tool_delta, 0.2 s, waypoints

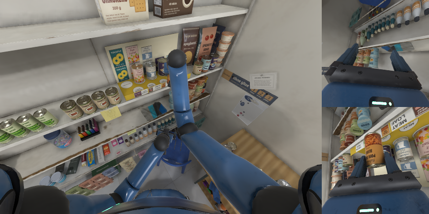R 64 376 597, 1 72 69, -100 0 1, 52. L 46 704 386, 20 71 68, -96 0 29, 94. Base. Head 0 49. Camera 903, 0 75 66, 100 0 0

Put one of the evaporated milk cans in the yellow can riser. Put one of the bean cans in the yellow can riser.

R468524529499499500490 L520495507504501504500 B500500500
